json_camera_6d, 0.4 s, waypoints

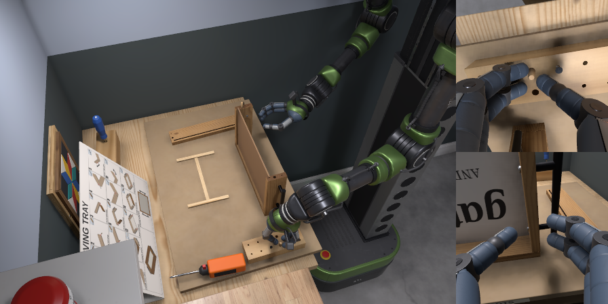R 132 -111 1359, -95 30 5, -21 -75 62, 31, tips 0 -25 145, 12 24 146, -12 24 147. L 153 260 1124, 3 64 77, -100 4 0, 8, tips 0 13 145, 12 -12 147, -12 -12 147. Base. Camera 1951, -3 -64 -77
{"right": {"position": [0.132, -0.111, 1.359], "rotation": [-0.230, -0.581, -0.781, -0.207, -0.755, 0.623], "gripper": 0.031, "thumb": [0.000, -0.025, 0.145], "index": [0.012, 0.024, 0.146], "middle": [-0.012, 0.024, 0.147]}, "left": {"position": [0.153, 0.260, 1.124], "rotation": [0.033, 0.767, -0.641, -0.999, 0.042, -0.001], "gripper": 0.008, "thumb": [0.000, 0.013, 0.145], "index": [0.012, -0.012, 0.147], "middle": [-0.012, -0.012, 0.147]}, "base": [0.000, 0.000, 0.000]}

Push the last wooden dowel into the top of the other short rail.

{"right": {"position": [0.132, -0.111, 1.359], "rotation": [-0.228, -0.582, -0.781, -0.207, -0.754, 0.623], "gripper": 0.032, "thumb": [0.000, -0.025, 0.145], "index": [0.012, 0.024, 0.147], "middle": [-0.012, 0.024, 0.147]}, "left": {"position": [0.153, 0.260, 1.124], "rotation": [0.033, 0.767, -0.641, -0.999, 0.042, -0.001], "gripper": 0.000, "thumb": [0.000, 0.010, 0.146], "index": [0.012, -0.006, 0.147], "middle": [-0.012, -0.006, 0.147]}, "base": [0.000, 0.000, 0.000]}
